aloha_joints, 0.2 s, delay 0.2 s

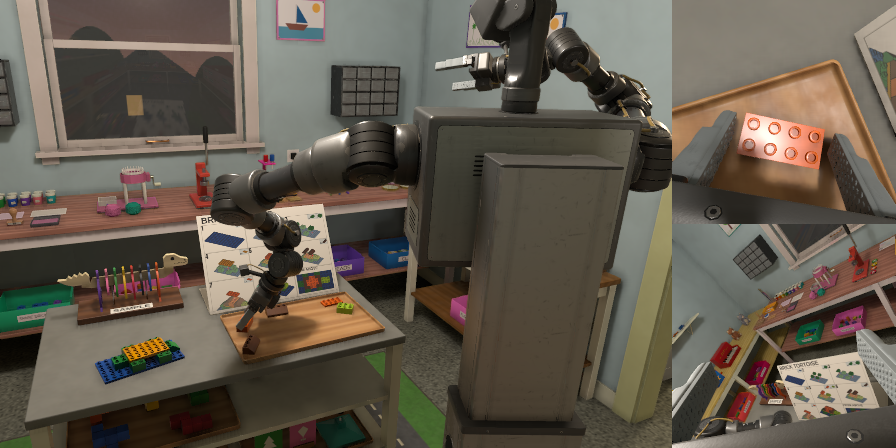R joints 99 24 -50 127 -65 -27 -21, 487 33 696, 55 82 -16, 71 -56 -43, 110. L joints 52 57 -93 88 -70 -51 29, 397 570 33, 7 56 -82, 99 -11 1, 74. Torso joints 836. Base. Camera -878 341 738, 95 -2 -31, -1 -100 2
[0.901, 0.987, -1.624, 1.534, -1.213, -0.885, 0.513, 0.67, 1.732, 0.427, -0.875, 2.209, -1.127, -0.467, -0.372, 1.00, 0.836, 0.000, 0.000, 0.000]

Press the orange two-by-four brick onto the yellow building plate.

[0.890, 0.979, -1.629, 1.512, -1.180, -0.885, 0.490, 0.67, 1.731, 0.427, -0.875, 2.209, -1.126, -0.467, -0.373, 1.00, 0.836, 0.000, 0.000, 0.000]
